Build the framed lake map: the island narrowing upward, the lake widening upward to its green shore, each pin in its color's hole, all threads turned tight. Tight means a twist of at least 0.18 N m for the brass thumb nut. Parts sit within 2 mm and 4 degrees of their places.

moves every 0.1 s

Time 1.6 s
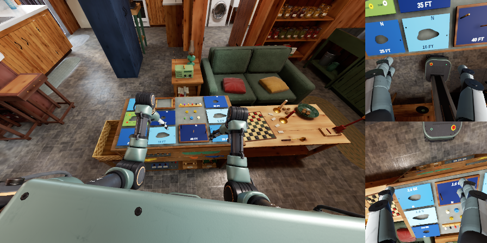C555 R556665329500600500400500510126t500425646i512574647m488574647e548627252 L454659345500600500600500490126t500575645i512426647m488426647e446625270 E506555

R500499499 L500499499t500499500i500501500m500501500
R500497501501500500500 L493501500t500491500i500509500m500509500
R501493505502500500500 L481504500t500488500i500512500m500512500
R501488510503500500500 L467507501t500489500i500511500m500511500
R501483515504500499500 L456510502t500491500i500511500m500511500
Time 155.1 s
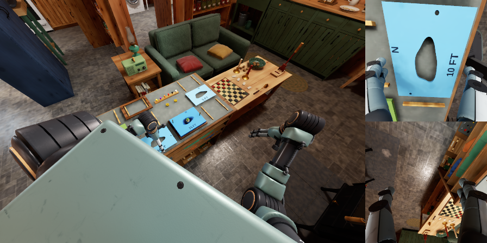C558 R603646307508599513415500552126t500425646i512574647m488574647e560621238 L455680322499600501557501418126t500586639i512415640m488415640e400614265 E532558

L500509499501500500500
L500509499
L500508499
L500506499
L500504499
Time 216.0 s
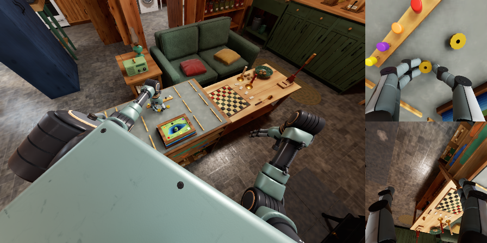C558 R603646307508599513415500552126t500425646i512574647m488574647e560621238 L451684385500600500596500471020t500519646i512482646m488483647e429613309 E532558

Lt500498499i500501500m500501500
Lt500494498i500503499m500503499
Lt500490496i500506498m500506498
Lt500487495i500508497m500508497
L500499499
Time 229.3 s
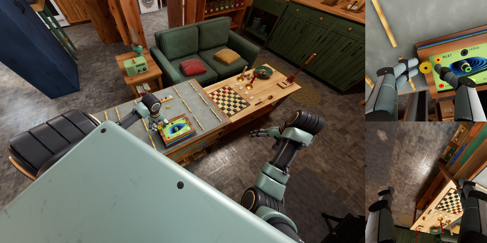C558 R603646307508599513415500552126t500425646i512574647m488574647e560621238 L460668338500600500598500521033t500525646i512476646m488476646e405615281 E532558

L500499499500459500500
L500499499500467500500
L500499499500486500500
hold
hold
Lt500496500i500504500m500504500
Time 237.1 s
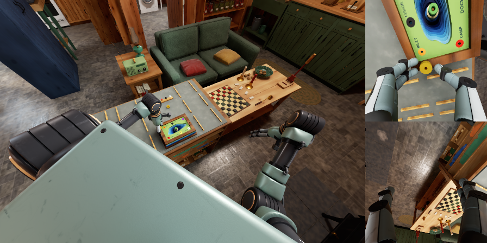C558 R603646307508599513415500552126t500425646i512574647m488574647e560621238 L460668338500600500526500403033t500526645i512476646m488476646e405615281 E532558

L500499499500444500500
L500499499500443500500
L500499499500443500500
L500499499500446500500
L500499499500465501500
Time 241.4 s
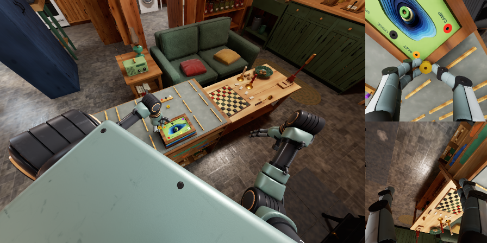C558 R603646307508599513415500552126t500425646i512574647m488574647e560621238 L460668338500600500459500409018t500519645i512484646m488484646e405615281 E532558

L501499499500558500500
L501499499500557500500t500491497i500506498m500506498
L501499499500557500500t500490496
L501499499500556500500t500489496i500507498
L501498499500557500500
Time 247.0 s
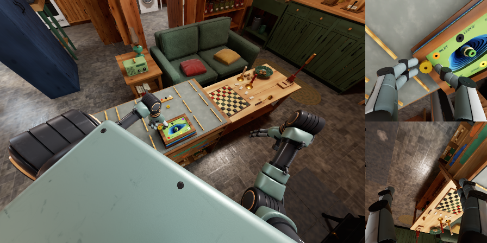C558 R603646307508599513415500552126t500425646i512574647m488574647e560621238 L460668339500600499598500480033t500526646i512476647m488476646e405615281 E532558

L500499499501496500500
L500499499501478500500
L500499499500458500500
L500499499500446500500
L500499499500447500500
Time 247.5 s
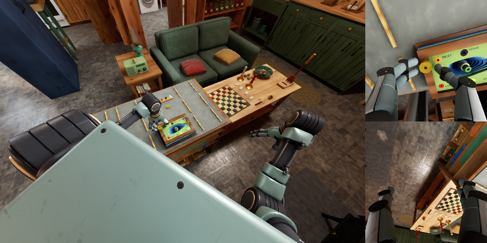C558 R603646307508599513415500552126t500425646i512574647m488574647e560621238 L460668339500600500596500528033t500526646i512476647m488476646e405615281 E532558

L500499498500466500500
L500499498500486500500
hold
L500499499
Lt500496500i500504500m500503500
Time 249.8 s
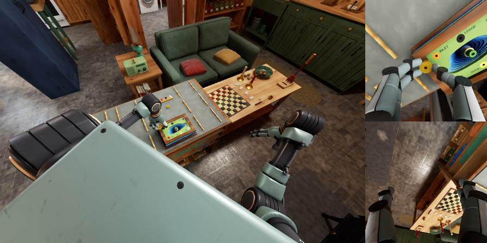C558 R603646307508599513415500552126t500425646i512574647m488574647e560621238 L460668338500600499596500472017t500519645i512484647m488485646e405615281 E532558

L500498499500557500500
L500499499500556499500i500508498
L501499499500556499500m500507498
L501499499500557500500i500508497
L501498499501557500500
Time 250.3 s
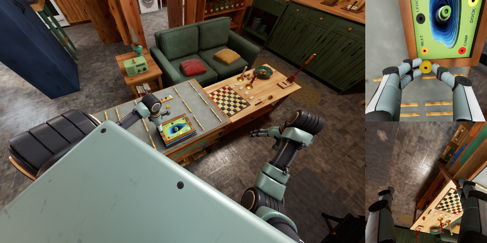C558 R603646307508599513415500552126t500425646i512574647m488574647e560621238 L460669338500600500527500404017t500519645i512484647m488485647e406616281 E532558

L501498499500557500500t500489496i500509496m500508497
L501499499500557500500i500509497
L501499499500556500500
L501498499500557499500i500508497
L501498499500557499500
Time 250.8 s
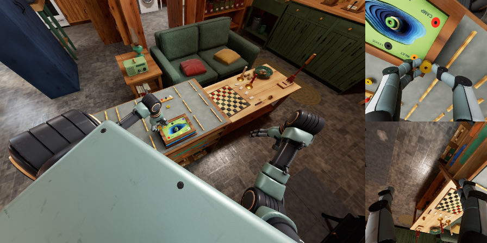C558 R603646307508599513415500552126t500425646i512574647m488574647e560621238 L460668339500600500434500425017t500519645i512485646m488485646e405615281 E532558

L501498499500557500500
L501498498500557500500
L501498498500558500500
L501498498500557500500
L501498498500557500500
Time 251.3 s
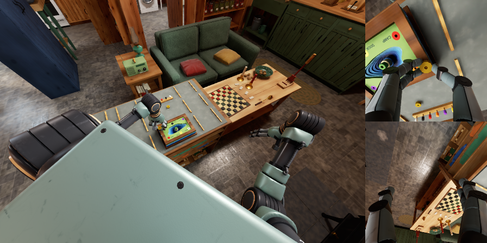C559 R603646307508599513415500552126t500425646i512574647m488574647e560621238 L460668338500600500401500514017t500519645i512485646m488485646e405615281 E532558

L501498498500558500500
L501498498500557500500
L501498498500557500500
L501498498500556500500
L500498498500557500500
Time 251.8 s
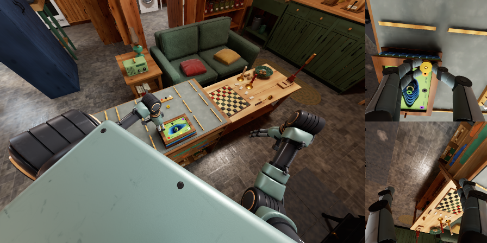C559 R603646307508599513415500552126t500425646i512574647m488574647e560621238 L460669338500600500459500591017t500519645i512485646m488486646e405615281 E532558

L500498498500557500500
L500498498500558500500
L500498498500557500500
L500498499500552500500t500492497i500507497m500505498
L500498499500534500500t500497499i500502499m500502499
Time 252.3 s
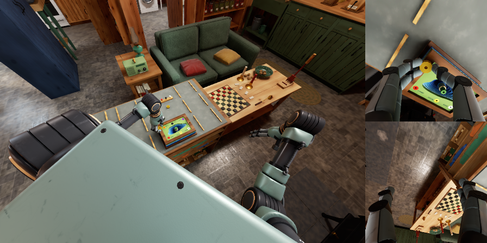C558 R603646307508599513415500552126t500425646i512574647m488574647e560621238 L460669338500600499552501585017t500519645i512485646m488485646e405615281 E532558

Lt500501500i500499500m500499500
Lt500502500i500498500m500498500
Lt500503500i500497500m500497500
Lt500504500i500496500m500496500
Lt500506500i500494500m500493500
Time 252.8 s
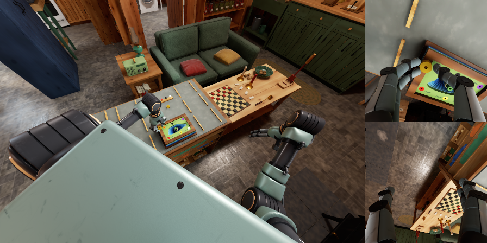C558 R603646307508599513415500552126t500425646i512574647m488574647e560621238 L460668339500600499563501578025t500523646i512480647m488481647e405615281 E532558

Lt500503500
Li500496500m500495500
hold
L500499499501497500500
L500499498501478500500
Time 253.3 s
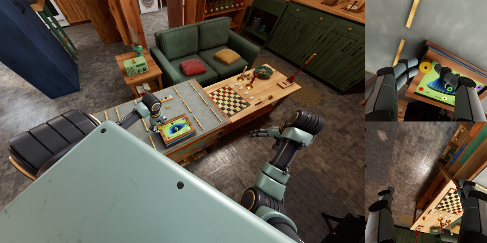C558 R603646307508599513415500552126t500425646i512574647m488574647e560621238 L460668339500600500560500580033t500526646i512476647m488476647e405615281 E532558

L500499498500458500500
L500499499500446500500
L500499499500443500500
L500499499500443500500
L500498499500443500500
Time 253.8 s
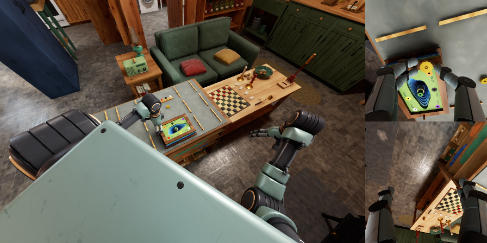C558 R603646307508599513415500552126t500425646i512574647m488574647e560621238 L460668338500600500469500595033t500526646i512476647m488476647e405615281 E532558

L500498499500444500500
L500499499500444500500
L500499499500443500500
L500499499500442500500
L500499498500443500500
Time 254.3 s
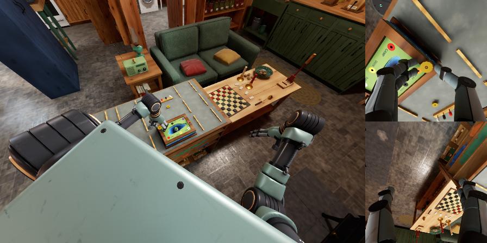C558 R603646307508599513415500552126t500425646i512574647m488574647e560621238 L460668339500600500403500526033t500526646i512476647m488476647e405615281 E532558

L500499498500443500500
L500499499500444500500
L500499499500444500500
L500499499500443500500
L500499499500443500500
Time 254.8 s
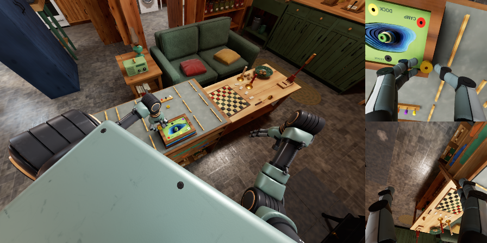C558 R603646307508599513415500552126t500425646i512574647m488574647e560621238 L460668339500600500426500433033t500526646i512476647m488476647e405615281 E532558

L500499499500443501500
L500499499500444501500
L500499499500442500500
L500499499501442500500
L500499499500444500500
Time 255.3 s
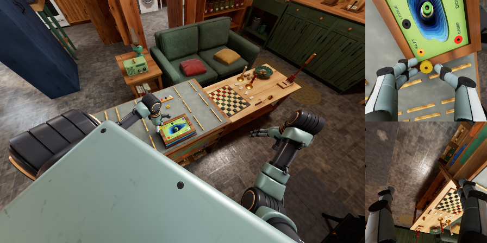C558 R603646307508599513415500552126t500425646i512574647m488574647e560621238 L460668339500600500515500401033t500526646i512476647m488476647e405615281 E532558

L500499498500443500500
L500498499500442500500
L500499499501443500500
L500499499500443500500
L500499499500447500500
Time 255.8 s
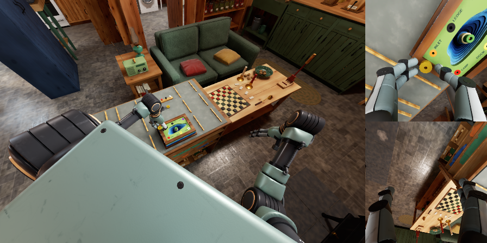C558 R603646307508599513415500552126t500425646i512574647m488574647e560621238 L460668338500600500591500459033t500526646i512476647m488476647e405615281 E532558

L500498499500465500500
hold
hold
L500499499500500500500
hold
L500499499500496500500
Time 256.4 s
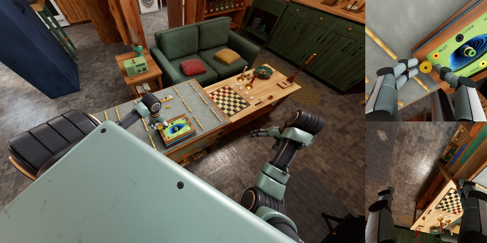C558 R603646307508599513415500552126t500425646i512574647m488574647e560621238 L460668339500600500598500480033t500526646i512476647m488476647e405615281 E532558

L500499499500478500500
L500499499500458500500
L500500499500446501500
L500500498500447501500
L500500498500465500500
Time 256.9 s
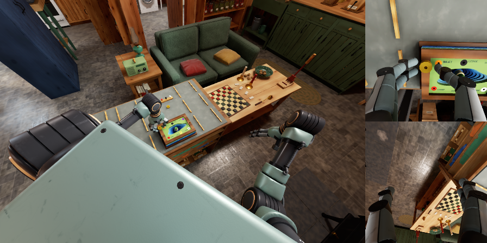C558 R603646307508599513415500552126t500425646i512574647m488574647e560621238 L460668338500600499586500551033t500526646i512476647m488476647e405615281 E532558

L500499499501486500500
hold
L500499499500500500500
hold
hold
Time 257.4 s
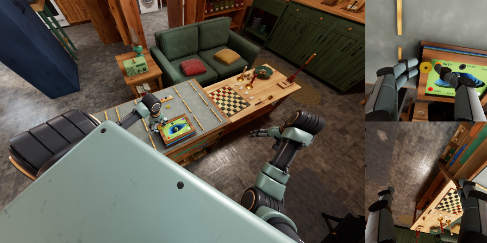C558 R603646307508599513415500552126t500425646i512574647m488574647e560621238 L460669339500600500583500555033t500526646i512476647m488476647e405615281 E532558

L500499499500507500500
L500499499500513500500t500495500i500504500m500504500
L500499499500511500500t500494500i500505500m500505500
Li500505500m500505500
Lt500494500i500505500m500505500
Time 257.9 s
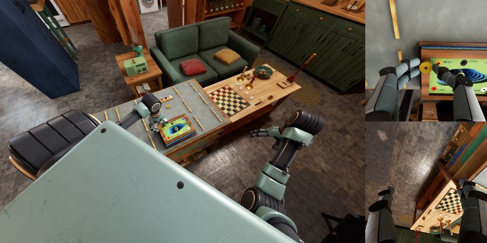C558 R603646307508599513415500552126t500425646i512574647m488574647e560621238 L460669339500600499590500544023t500520646i512480647m488480647e405615281 E532558

Lt500494500i500505500m500505500
Lt500499500i500505500m500505500
Li500505500m500505500
Lt500493498i500504499m500503499
Lt500483493i500509496m500509496
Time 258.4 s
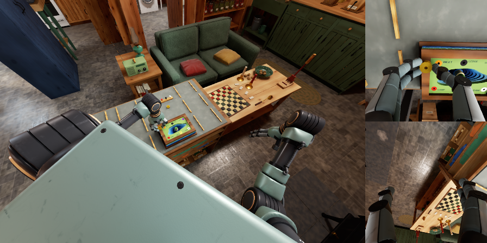C558 R603646307508599513415500552126t500425646i512574647m488574647e560621238 L460669339500600500590500545018t500519646i512484647m488484647e405615281 E532558

Lt500474488i500515493m500515493
L500499498500504500500t500474487i500517492m500517492
L500498498500521500500m500517493
L499498498500540500500
L499498498500550500500i500517493
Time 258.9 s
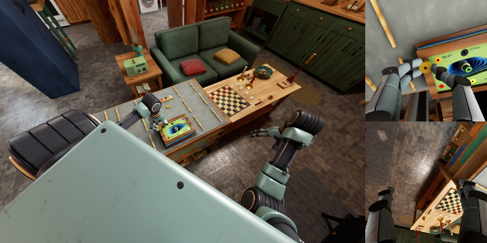C559 R603646307508599513415500552126t500425646i512574647m488574647e560621238 L460669338500600499600500509015t500517645i512485646m488485646e405616281 E532558

L499498498501553500500
L500498498501554500500
L499498498500554500500
L499498499500552500500
L499498499500553500500
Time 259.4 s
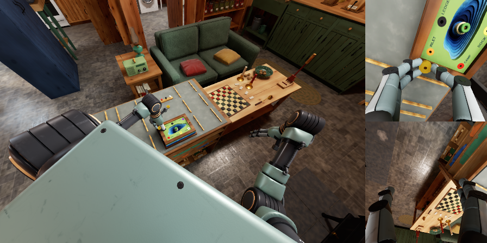C558 R603646307508599513415500552126t500425646i512574647m488574647e560621238 L460669338500600500567500425015t500517645i512484646m488485646e405616280 E532558

L499498499500553500500
L500498499500553500500
L500498499500554500500
L500498499500553500500
L500498499500554500500
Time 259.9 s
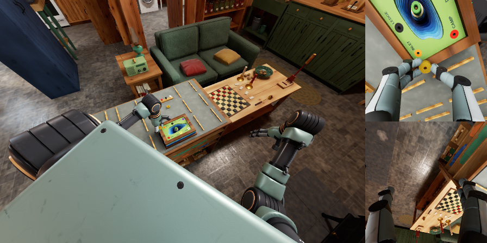C558 R603646307508599513415500552126t500425646i512574647m488574647e560621238 L460669338500600500479500402015t500517645i512484646m488485646e405615280 E532558

L500498499500554500500
L500498499500553500500
L500498499500554500500
L500498499500553500500
L500498499500550500500
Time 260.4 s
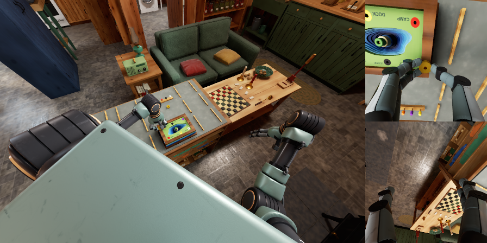C558 R603646307508599513415500552126t500425646i512574647m488574647e560621238 L460669338500600500409500459015t500517645i512484646m488485646e405615281 E532558

L501498499500532500500
L501498499500513500500
hold
hold
hold
L501498498500516500500
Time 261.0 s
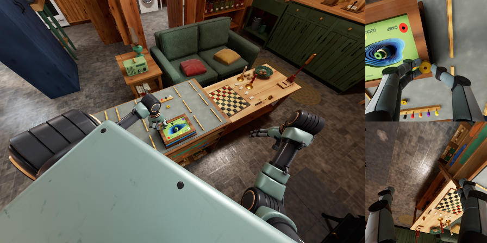C558 R603646307508599513415500552126t500425646i512574647m488574647e560621238 L460669338500600500403500477015t500517645i512484646m488485646e405615281 E532558

L501498499500532500500
L501498499500541500500
L501498499500542500500
L501498498500542500500
L501498498500540500500
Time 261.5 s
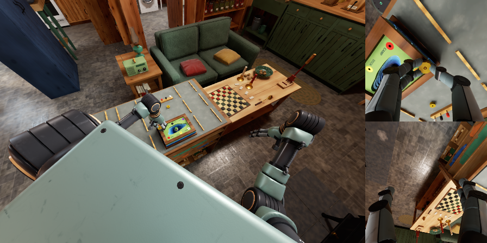C558 R603646307508599513415500552126t500425646i512574647m488574647e560621238 L460669339500600500408500539012t500515645i512486646m488486645e405615281 E532558

L501498498500527500500
hold
hold
hold
hold
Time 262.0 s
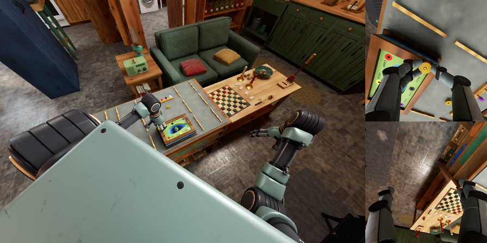C558 R603646307508599513415500552126t500425646i512574647m488574647e560621238 L460669338500600500420500559014t500516645i512485646m488485646e405615281 E532558

L501498498500517500500
L501498499500533500500
L501498499500542500500
L501498498500542500500
L501498498500542500500
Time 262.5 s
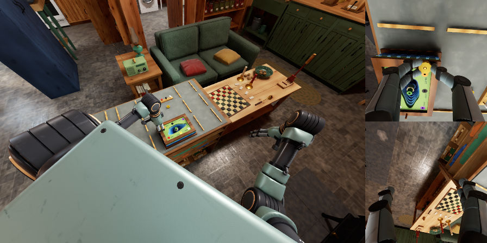C558 R603646307508599513415500552126t500425646i512574647m488574647e560621238 L460669339500600500458500591015t500516645i512485646m488484646e405615281 E532558

L501498498500539500500t500477489
L501498498500526500500
L501498497501511500500
hold
hold
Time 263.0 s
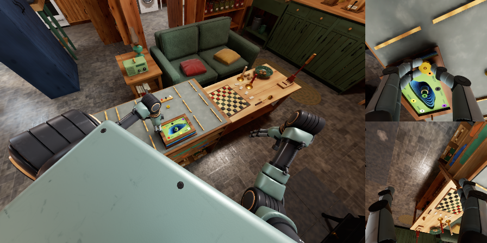C559 R603646307508599513415500552126t500425646i512574647m488574647e560621238 L460669339500600500494500600015t500517645i512485646m488485646e405615281 E532558

hold
Lt500488496i500509497m500509497
Lt500501500i500501500m500501500
Lt500501500i500499500m500498500
Lt500502499i500497500m500497500
Lt500502499i500496500m500496500
L500499499t500505499i500492500m500493500
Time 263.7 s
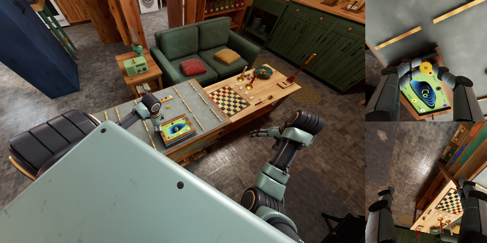C558 R603646307508599513415500552126t500425646i512574647m488574647e560621238 L460669339500600500494500600022t500521645i512482646m488482646e405615281 E532558

Lt500506500
Lt500504500
hold
hold
L500498499500497500500
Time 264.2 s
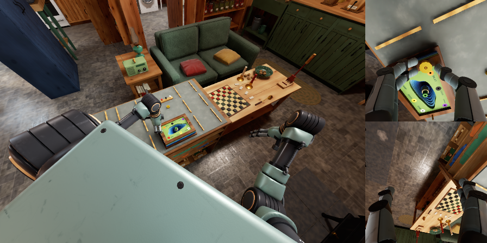C558 R603646307508599513415500552126t500425646i512574647m488574647e560621238 L460669339500600500494500600033t500526645i512476647m488476646e405615281 E532558

L500497499500493500500
L500496499500479500500
L500496499500461500500
L500496499500447500500
L500496499500441500500
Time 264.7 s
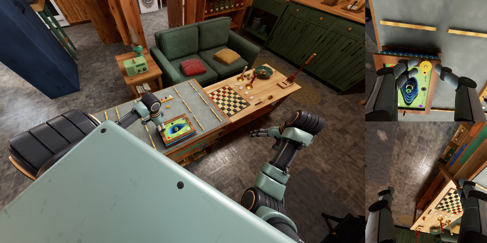C558 R603646307508599513415500552126t500425646i512574647m488574647e560621238 L460667339500600500439500580033t500526645i512476647m488476646e404614282 E532558

L500496499500441500500
L500496499500440500500
L500497499500440500500
L500497499500441500500
L500497499500440500500
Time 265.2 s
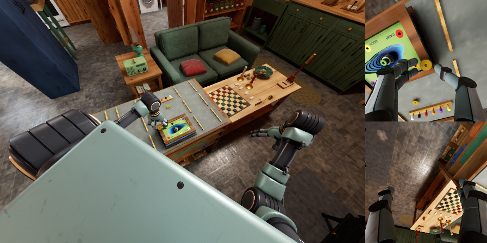C558 R603646307508599513415500552126t500425646i512574647m488574647e560621238 L460666339500600500401500488033t500526645i512475647m488476646e404614282 E532558

L500496499500440500500
L501495501500452500500
L502494506500475500500
L503495514m500499500
L504497524
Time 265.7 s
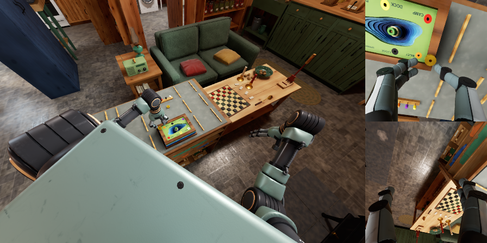C558 R603646307508599513415500552126t500425646i512574647m488574647e560621238 L461664343500600500421500438033t500526645i512475647m488476646e405614285 E532558

L505498531
L506499535
L506499535501496500500
L505499532501487500500
L504499529501476500500
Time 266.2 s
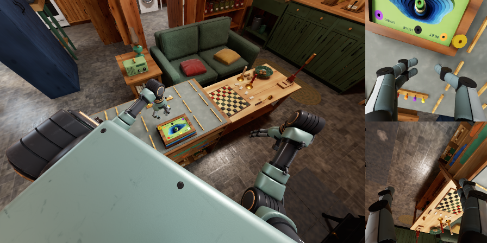C558 R603646307508599513415500552126t500425646i512574647m488574647e560621238 L463664360500600500429500430034t500526645i512475647m488475646e417617295 E532558

L504500527501465500500
L505501527501458500500
L505503526500456500500
L505505527500456500500
L504507526500456500500
